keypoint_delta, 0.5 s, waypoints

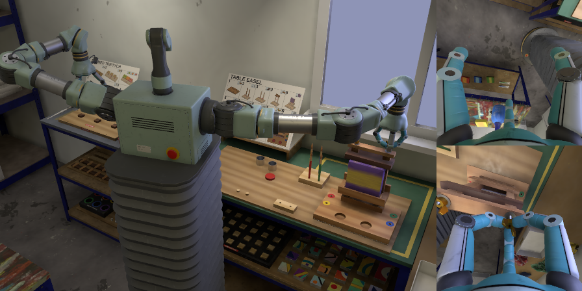R 594 806 1339, 1 100 2, 68 1 -74, 10, tips 0 -14 132, 12 7 131, -10 5 132. L -561 690 1645, 0 100 0, 99 0 17, 142, tips 0 82 147, 71 -41 147, -71 -41 147. Base. Camera 1131, -1 50 86, 100 3 0

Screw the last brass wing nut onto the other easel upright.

R501506501507500493493500508t500505497i494494496m503499499 L500500500500500500500500500 B500500500
